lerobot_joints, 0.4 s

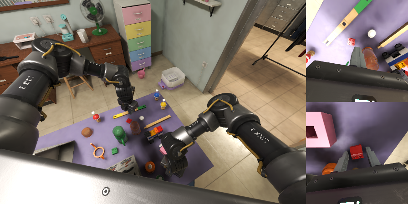R joints 66 -3 -128 115 -66 -36 52, 238 -63 15, 0 0 -100, -39 -92 0, 50. L joints 88 26 -121 97 -59 -6 140, 499 218 112, 0 0 -100, -35 -94 0, 0. Torso joints 817. Base. Camera 123 12 751, 60 10 -80, 16 -99 0
{"right_j1.pos": 66.5, "right_j2.pos": -3.5, "right_j3.pos": -128.0, "right_j4.pos": 115.0, "right_j5.pos": -65.9, "right_j6.pos": -36.1, "right_j7.pos": 51.6, "right_grip.pos": 45, "left_j1.pos": 88.1, "left_j2.pos": 25.9, "left_j3.pos": -120.8, "left_j4.pos": 97.4, "left_j5.pos": -58.7, "left_j6.pos": -5.5, "left_j7.pos": 139.8, "left_grip.pos": 0, "t1.pos": 816.7, "forward.pos": 0.0, "left.pos": 0.0, "turn_left.pos": 0.0}

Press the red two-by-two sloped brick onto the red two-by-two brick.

{"right_j1.pos": 66.4, "right_j2.pos": -3.4, "right_j3.pos": -127.9, "right_j4.pos": 115.1, "right_j5.pos": -66.2, "right_j6.pos": -36.2, "right_j7.pos": 51.6, "right_grip.pos": 9, "left_j1.pos": 88.1, "left_j2.pos": 25.9, "left_j3.pos": -120.8, "left_j4.pos": 97.4, "left_j5.pos": -58.7, "left_j6.pos": -5.5, "left_j7.pos": 139.9, "left_grip.pos": 0, "t1.pos": 816.5, "forward.pos": 0.0, "left.pos": 0.0, "turn_left.pos": 0.0}
